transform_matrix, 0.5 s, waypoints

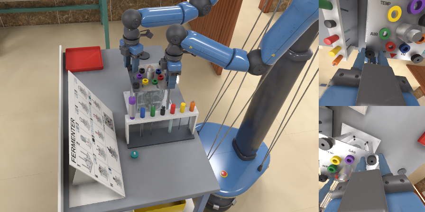R 612 -63 196, 1 0 -100, 55 -84 0, 38. L 473 66 199, 0 0 -100, -6 -100 0, 38. Base. Camera 778 896 959, -21 -66 -72, -97 24 7
right matrix: 0.835 0.550 0.007 0.612 0.550 -0.835 0.000 -0.063 0.006 0.004 -1.000 0.196; gripper: 0.038
left matrix: 0.998 -0.062 -0.002 0.473 -0.062 -0.998 0.001 0.066 -0.002 -0.001 -1.000 0.199; gripper: 0.038
base: 0.000 0.000 0.000

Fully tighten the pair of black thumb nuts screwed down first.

right matrix: 0.835 0.550 0.007 0.613 0.550 -0.835 0.000 -0.063 0.006 0.004 -1.000 0.197; gripper: 0.000
left matrix: 0.998 -0.062 -0.002 0.473 -0.062 -0.998 0.000 0.065 -0.002 0.000 -1.000 0.199; gripper: 0.000
base: 0.000 0.000 0.001
